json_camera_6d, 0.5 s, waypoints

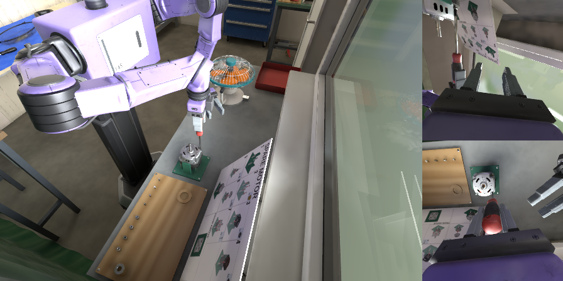R -40 -59 744, -1 65 76, 21 -74 63, 33. L 17 -112 859, 43 73 -53, 90 -32 29, 46. Base. Camera 755, 1 -65 -76
{"right": {"position": [-0.040, -0.059, 0.744], "rotation": [-0.978, -0.166, 0.127, 0.209, -0.744, 0.635], "gripper": 0.033}, "left": {"position": [0.017, -0.112, 0.859], "rotation": [-0.042, 0.609, 0.792, 0.900, -0.322, 0.295], "gripper": 0.046}, "base": [0.000, 0.000, 0.000]}

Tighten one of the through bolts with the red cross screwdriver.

{"right": {"position": [-0.041, -0.057, 0.744], "rotation": [-0.558, -0.634, 0.535, 0.830, -0.417, 0.371], "gripper": 0.000}, "left": {"position": [0.018, -0.112, 0.859], "rotation": [-0.042, 0.609, 0.792, 0.900, -0.322, 0.295], "gripper": 0.046}, "base": [0.000, 0.000, 0.000]}
